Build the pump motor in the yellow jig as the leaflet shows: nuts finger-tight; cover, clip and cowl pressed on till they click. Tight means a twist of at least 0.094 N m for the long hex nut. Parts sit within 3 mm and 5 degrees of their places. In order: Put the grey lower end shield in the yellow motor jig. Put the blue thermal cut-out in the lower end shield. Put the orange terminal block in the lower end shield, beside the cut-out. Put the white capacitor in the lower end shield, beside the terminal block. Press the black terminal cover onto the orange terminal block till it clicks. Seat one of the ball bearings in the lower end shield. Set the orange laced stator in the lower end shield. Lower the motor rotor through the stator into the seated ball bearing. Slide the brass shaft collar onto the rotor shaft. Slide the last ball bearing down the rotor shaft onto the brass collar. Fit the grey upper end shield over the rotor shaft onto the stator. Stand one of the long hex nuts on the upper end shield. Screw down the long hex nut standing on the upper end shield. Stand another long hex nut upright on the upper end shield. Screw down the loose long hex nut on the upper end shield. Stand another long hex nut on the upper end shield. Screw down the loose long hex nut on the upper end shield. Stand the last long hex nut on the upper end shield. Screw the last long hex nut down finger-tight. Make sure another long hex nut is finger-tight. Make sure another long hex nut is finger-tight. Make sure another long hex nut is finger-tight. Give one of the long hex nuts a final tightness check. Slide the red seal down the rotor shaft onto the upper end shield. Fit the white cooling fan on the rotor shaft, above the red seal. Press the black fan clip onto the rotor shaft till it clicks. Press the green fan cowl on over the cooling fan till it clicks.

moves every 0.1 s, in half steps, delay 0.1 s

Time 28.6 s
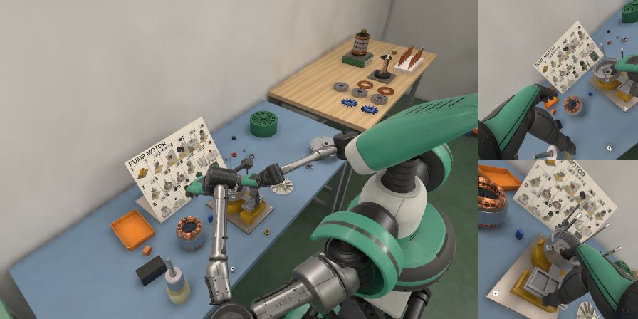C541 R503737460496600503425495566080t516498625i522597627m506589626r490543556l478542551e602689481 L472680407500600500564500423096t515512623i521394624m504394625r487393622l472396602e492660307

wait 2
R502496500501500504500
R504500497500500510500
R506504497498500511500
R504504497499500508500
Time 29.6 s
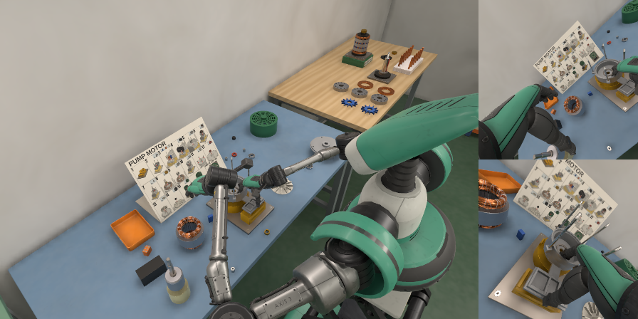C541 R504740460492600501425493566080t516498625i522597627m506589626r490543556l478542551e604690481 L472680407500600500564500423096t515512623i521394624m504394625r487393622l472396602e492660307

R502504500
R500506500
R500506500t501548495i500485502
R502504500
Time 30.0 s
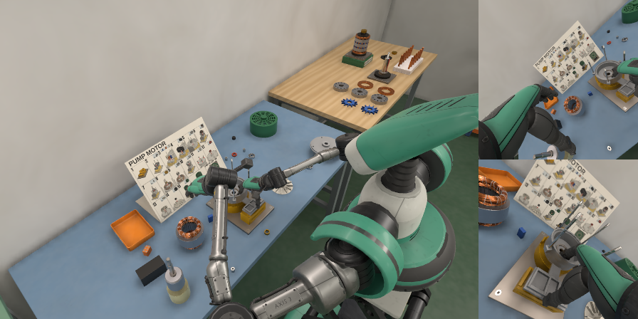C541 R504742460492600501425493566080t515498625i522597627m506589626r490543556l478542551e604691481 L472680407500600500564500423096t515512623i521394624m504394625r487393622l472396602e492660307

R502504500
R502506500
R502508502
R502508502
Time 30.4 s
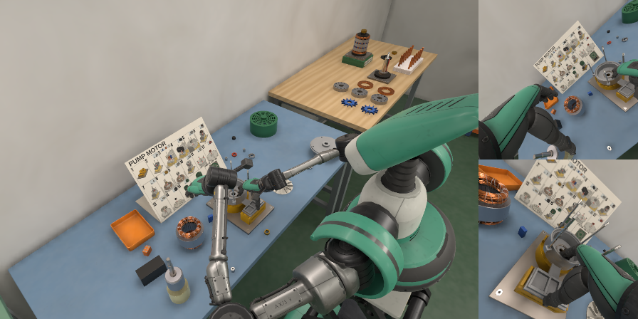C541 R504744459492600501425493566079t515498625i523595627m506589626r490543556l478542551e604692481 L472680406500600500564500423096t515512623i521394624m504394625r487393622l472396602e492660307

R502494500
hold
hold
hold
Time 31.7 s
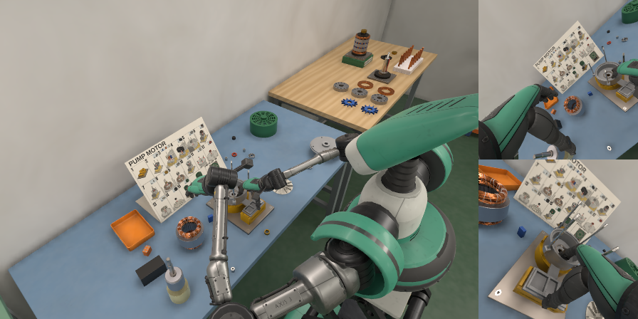C541 R504743460492600501425493566085t515495625i523598627m507592627r490543556l478542551e604691481 L472680406500600500564500423096t515512623i521394624m504394625r487393622l472396602e492660307

R500486500
R500482500t500501500
R500482500i500501500m500501500r500499501l500499501
R502488500t500499500i500504499m500507499r500498504l501498503
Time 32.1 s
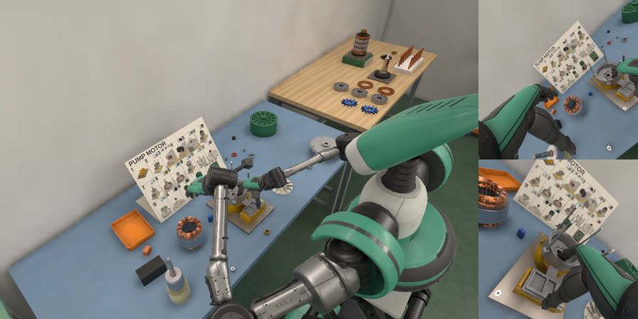C541 R504741460491600501425493566087t515494625i523598627m507594627r490543556l478542551e604691481 L473680406500600500564500423096t515512623i521394624m504394625r487393622l472396602e492660307

Rt500497500m500508499r500499503l501498506
Rr500498506l500499503
Rt500499500i501501500r500500504l501498503
Rt500499500r500500504l501499503
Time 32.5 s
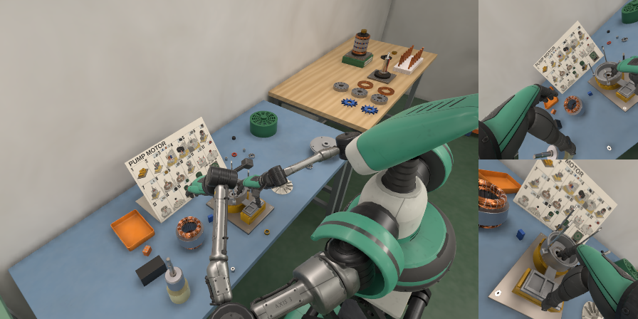C541 R504739460492600501425493566094t515492624i523601626m507601626r490541560l478540556e604690482 L473680406500600500564500423096t515512623i521394624m504394625r487393622l472396602e492660307

Rr500500502l501499503
Rr500500502
R498500500r500500502l500500502
Rr500500502
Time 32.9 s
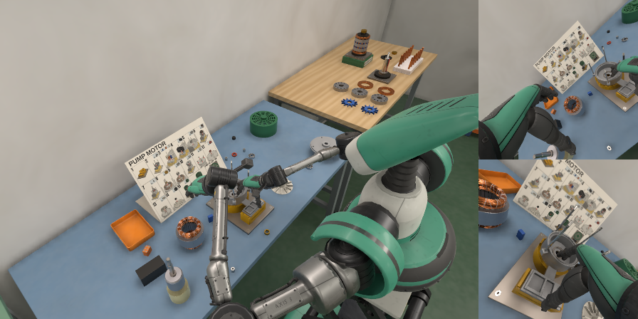C541 R504739460492600501425493566095t515492624i524601626m507602626r490541564l479539559e604690482 L473680406500600500564500423096t515512623i521394624m504394625r487393622l472396602e492660307

Rr500499501
hold
hold
R502478500
R500456500
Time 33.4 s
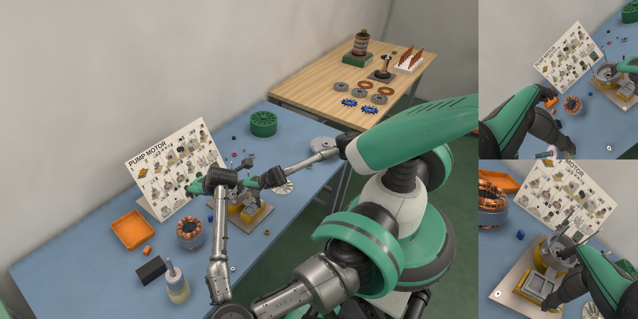C541 R504739460492600501425493566095t515491624i524601626m507602626r490540566l479539560e604690482 L473680406500600500564500423096t515512623i521394624m504394625r487393622l472396602e492660307

R500434500
R500426498
R500420500
R500418500
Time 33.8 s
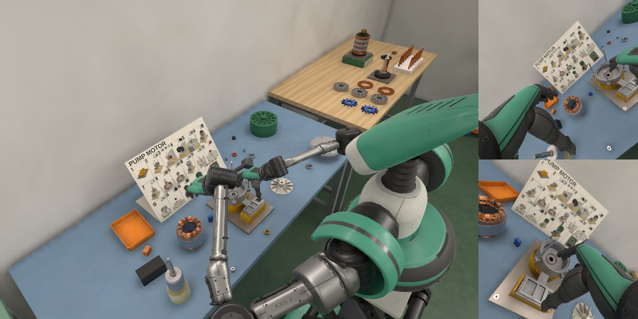C541 R504726460491600501425493566095t515491624i524601626m507602626r490540566l479539560e603686483 L473680406500600500564500423096t515512623i521394624m504394625r487393622l472396602e492660307

R507408507e494470511
R519400515500498498500e505466515
R542410534499494496500
R563426553499492496500
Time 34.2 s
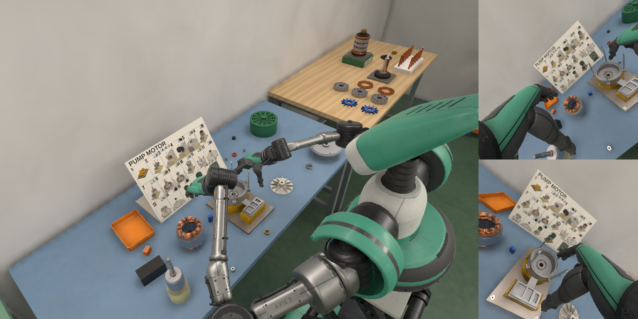C541 R506707462492600501424493565095t515491624i524601626m507602626r490540566l479539560e602679486 L472680406500600500564500423096t515512623i521394624m504394625r487393622l472396602e492660307

R579444564499492496500m499500500
R584452569499492496500
R586454569499490494500
R584454569499490494500
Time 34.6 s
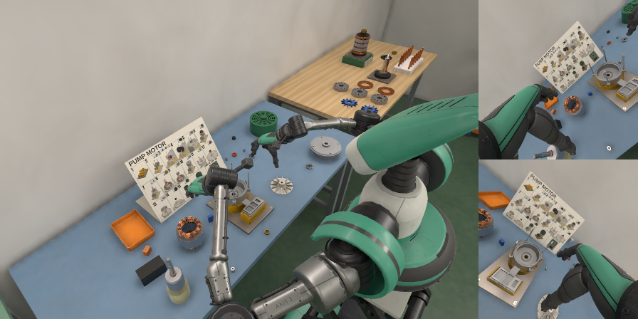C541 R522695475494600501421495560095t515491624i524601626m506602626r490540566l479539560e618672493 L473680407500600500564500423096t515512623i521394624m504394625r487393622l472396602e492660307

R584454569499490494500
R584454569499490494500
R579456564499492496500
R572460559499492496500
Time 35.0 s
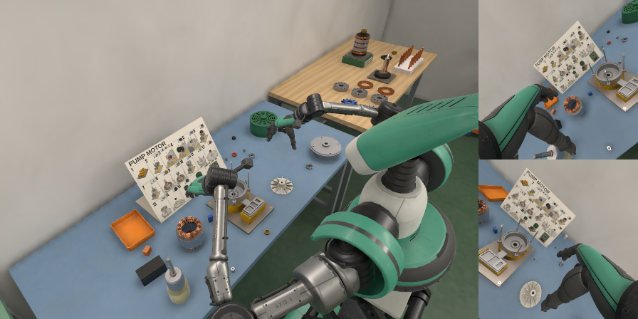C541 R540686489498600500416498554095t515491624i524601626m506602626r490540566l479539560e639666494 L473680406500600500564500423096t515512623i521394624m504394625r487393622l472396602e492660307

R556470546499494496500
R538478532499496496500
R519490515
hold
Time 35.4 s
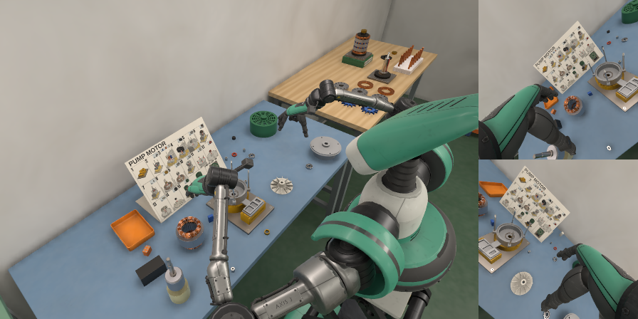C541 R550680497500600500414500551095t515491624i524601626m506602626r490540566l479539560e651661492 L473680406500600500564500423096t515512623i521394624m504394625r487393622l472396602e492660307

R500500500
hold
hold
Li499500500m500507500r500502500
Li497500500m500533494r500520501l501508504
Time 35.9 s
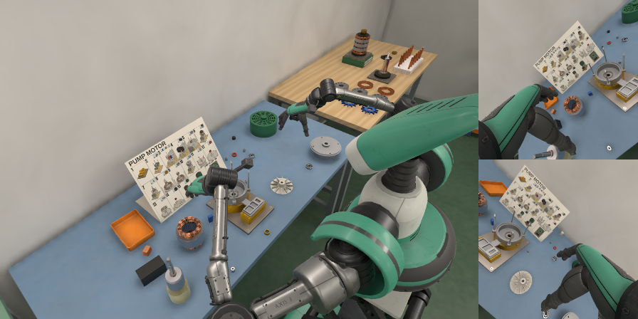C541 R550680498500600500414500551095t515491624i524601626m506602626r490540566l479539560e652661492 L473680406500600500564500423096t515512623i521394624m504394625r487393622l472396602e492660307

Li495500500m501556473r501552487l503537506
Li495500500m502551457r502563458l507561486
Lm502528460r502543447l506554460
Lm501509477r502515460l505528455
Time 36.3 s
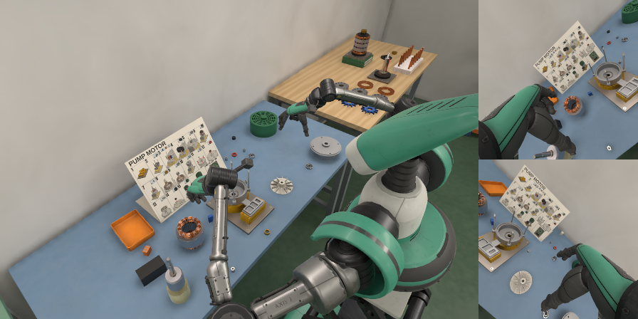C541 R550680498500600500414500551095t515491624i524601626m506602626r490540566l479539560e652661492 L473680406500600500564500423075t515512623i516395624m505448600r488445608l474434608e492660307

Lr501501486l501504473
Lm500501495r500500498l500500491
Lr500500498
Ll500500498
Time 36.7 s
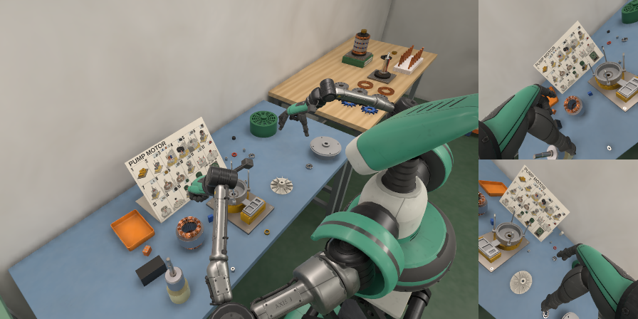C541 R550680498500600500414500551095t515491624i524601626m506602626r490540566l479539560e652661492 L473680406500600500564500423072t515512623i515395624m506457577r490460570l479461563e492660307

hold
Lr500500498l500500498
Ll500500498
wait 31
R500504500e498510500 L500504500
R500514500e496522503 L500514500e497522505
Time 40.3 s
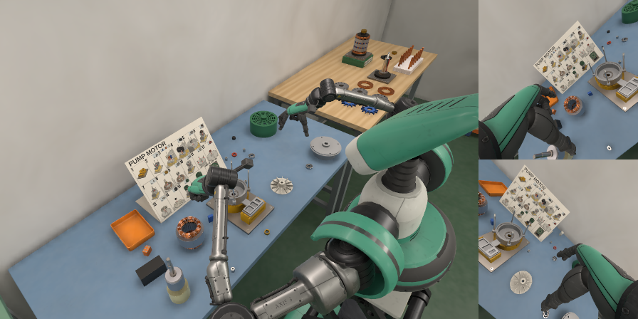C541 R550680498500600500414500551095t515491624i524601626m506602626r490540566l479539560e652661492 L473680406500600500564500423072t515512623i515395624m506457575r490460566l478461560e492660307

R498528500e496534503 L500528500e495542507
R498540502e497544505 L498542502e493556507
R498548502e497550505 L496548503e493558505
R500560500e499558506 L498560500498500498500e493564505
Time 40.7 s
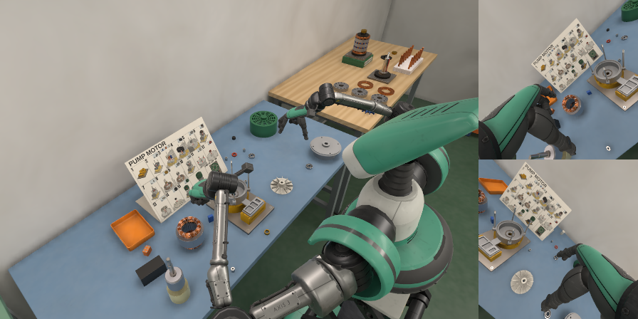C541 R550686498500600500414500551095t515491624i524601626m506602626r490540566l479539560e651667493 L472685407500600500564500423072t515512623i515395624m506457575r490460566l478461560e491667307

R500558500e497558507 L500558500e492564503
R500554500500500498500e497554507 L500554500e494560503
R500544500e495546507 L500544500e494552503
R500538500e497542507 L500538500e494546503
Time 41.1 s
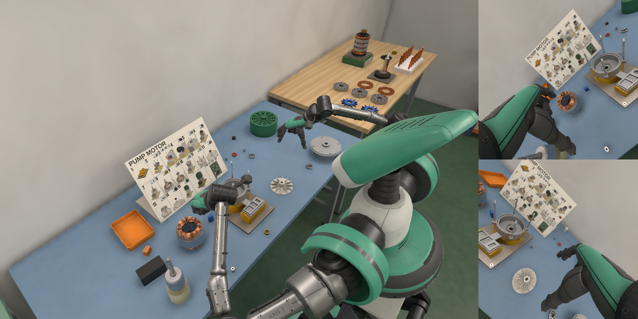C541 R550698498501600500414501551095t515491624i524601626m506602626r490540566l479539560e651678494 L472698407500600499564499423072t515512623i515395624m506457575r490460566l478461560e490680308

R500536500e497542507 L502536500e492544503
R500538500e497544507 L500538500e492546503
R500538500e497544507 L500538500e492546503
R500540500e499542506 L500540500e492546503
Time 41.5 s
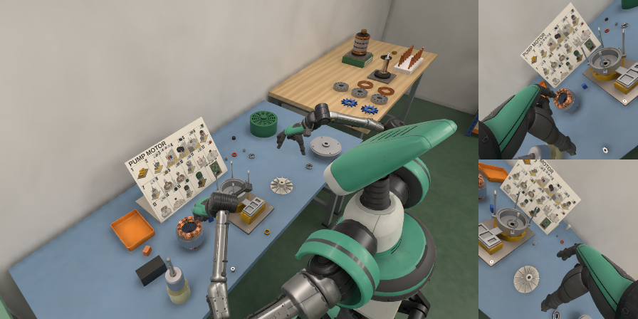C541 R550706498501600500414501551095t515491624i524601626m506602626r490540566l479539560e651687495 L472706407500600499564499423072t515512623i515395624m506457575r490460566l478461560e488689309

R500542500e499546506 L500542500e492548503
R500538500e497546507 L500540500e492548503
R500534500e497542507 L500534500e492544503
R500534498e497540507 L500534498e492542503
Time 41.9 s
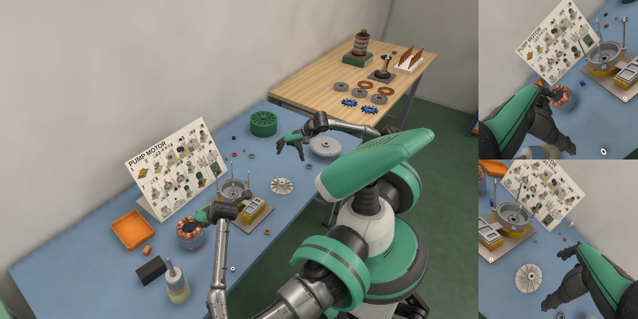C541 R550714498501600500414501551095t515491624i524601626m506602626r490540566l479539560e650696496 L472715407500600499564499423072t515512623i515395624m506457575r490460566l478461560e487699309

R500534500e497540507 L500534498e492542503
R500534500e499540506 L502534500e492542503
R502532498e499538506 L502530500e490542504
R502532498e497542509 L502530500e491544506
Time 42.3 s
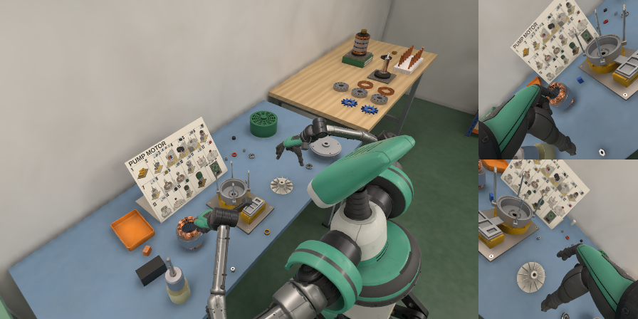C541 R550722498501600500414501551095t515491624i524601626m506602626r490540566l479539560e650704498 L472722407500600499564499423072t515512623i515395624m506457575r490460566l478461560e485707310

R502526500500500502500e495542509 L502526500e489546508
R502514498e491538509 L502514500502500500500e487544510
R502502498e493522507 L502502498502500502500e493528507
Le498510502
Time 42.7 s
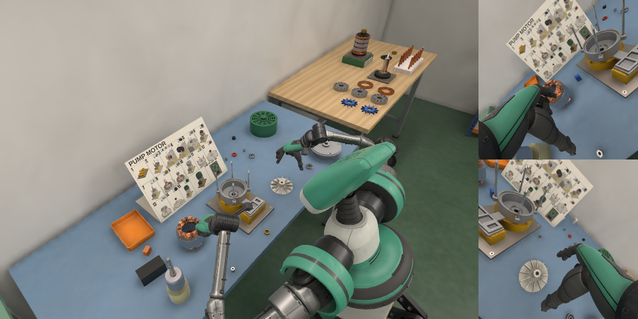C541 R550727498500600500414500551095t515491624i524601626m506602626r490540566l479539560e649712499 L472727407500600500564500423072t515512623i515395624m506457575r490460566l478461560e483716311

hold
hold
hold
hold
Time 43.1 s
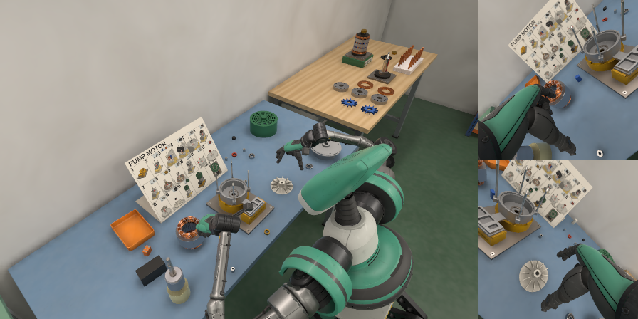C541 R551726497500600500414500551095t515491624i524601626m506602626r490540566l479539560e648713500 L473726406499600500564501423072t515512623i515395624m506457575r490460566l478461560e483717312

hold
hold
hold
hold
hold
L500500500
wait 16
